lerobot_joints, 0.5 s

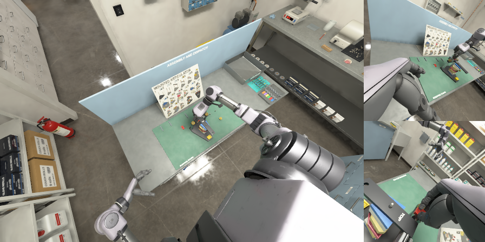R joints -3 42 89 87 -84 -92, 361 -395 174, 4 13 -99, 6 99 13, 5, tips 15 37 124, 21 57 126, 5 56 126, -12 43 56, -28 40 51. L joints -14 6 120 60 -90 8, 298 93 244, -50 -67 -55, -86 47 21, 96, tips 15 12 123, 26 -105 124, 5 -106 125, -16 -106 122, -40 -102 103. Torso joints 752. Base. Head -48 66. Camera 200 -44 962, 27 -30 -91, -74 -67 0
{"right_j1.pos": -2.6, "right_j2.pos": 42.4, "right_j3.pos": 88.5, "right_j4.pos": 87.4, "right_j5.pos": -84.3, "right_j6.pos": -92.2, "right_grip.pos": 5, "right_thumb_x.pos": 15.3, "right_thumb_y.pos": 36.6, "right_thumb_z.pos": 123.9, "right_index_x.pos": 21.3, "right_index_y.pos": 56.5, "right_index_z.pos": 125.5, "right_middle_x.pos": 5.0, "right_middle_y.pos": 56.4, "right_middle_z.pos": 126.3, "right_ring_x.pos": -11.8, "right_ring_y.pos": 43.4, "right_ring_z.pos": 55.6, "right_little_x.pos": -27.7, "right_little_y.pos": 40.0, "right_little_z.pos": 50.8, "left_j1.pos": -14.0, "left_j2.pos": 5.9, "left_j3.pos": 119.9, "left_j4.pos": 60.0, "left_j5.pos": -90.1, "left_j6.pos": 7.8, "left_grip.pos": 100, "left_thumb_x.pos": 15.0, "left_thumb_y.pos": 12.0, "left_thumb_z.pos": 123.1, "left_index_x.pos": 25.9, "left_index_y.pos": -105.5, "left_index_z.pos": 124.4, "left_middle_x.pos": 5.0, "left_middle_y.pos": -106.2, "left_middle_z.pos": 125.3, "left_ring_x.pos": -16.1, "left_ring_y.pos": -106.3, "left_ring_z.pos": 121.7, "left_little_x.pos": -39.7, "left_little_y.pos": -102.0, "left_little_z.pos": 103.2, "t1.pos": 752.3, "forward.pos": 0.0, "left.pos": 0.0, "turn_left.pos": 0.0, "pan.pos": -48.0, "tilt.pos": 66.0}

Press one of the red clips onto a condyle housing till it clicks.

{"right_j1.pos": -1.9, "right_j2.pos": 41.1, "right_j3.pos": 86.9, "right_j4.pos": 86.1, "right_j5.pos": -84.7, "right_j6.pos": -93.3, "right_grip.pos": 0, "right_thumb_x.pos": 18.1, "right_thumb_y.pos": 59.0, "right_thumb_z.pos": 114.8, "right_index_x.pos": 20.3, "right_index_y.pos": 43.5, "right_index_z.pos": 120.4, "right_middle_x.pos": 5.0, "right_middle_y.pos": 40.6, "right_middle_z.pos": 117.4, "right_ring_x.pos": -11.6, "right_ring_y.pos": 43.5, "right_ring_z.pos": 55.5, "right_little_x.pos": -27.5, "right_little_y.pos": 40.1, "right_little_z.pos": 50.8, "left_j1.pos": -14.0, "left_j2.pos": 5.9, "left_j3.pos": 119.9, "left_j4.pos": 60.0, "left_j5.pos": -90.1, "left_j6.pos": 7.8, "left_grip.pos": 100, "left_thumb_x.pos": 15.0, "left_thumb_y.pos": 11.9, "left_thumb_z.pos": 123.1, "left_index_x.pos": 25.9, "left_index_y.pos": -105.4, "left_index_z.pos": 124.4, "left_middle_x.pos": 5.0, "left_middle_y.pos": -106.2, "left_middle_z.pos": 125.3, "left_ring_x.pos": -16.1, "left_ring_y.pos": -106.3, "left_ring_z.pos": 121.7, "left_little_x.pos": -39.7, "left_little_y.pos": -102.0, "left_little_z.pos": 103.2, "t1.pos": 752.3, "forward.pos": 0.1, "left.pos": -0.2, "turn_left.pos": 0.0, "pan.pos": -48.0, "tilt.pos": 66.0}
